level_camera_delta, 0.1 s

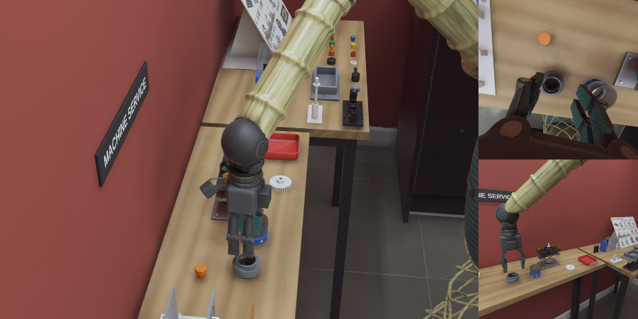R 4 922 1084, 0 100 2, 24 -2 97, 61. Camera 1002, 0 56 83, 100 1 0

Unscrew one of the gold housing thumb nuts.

R496466544500536501479
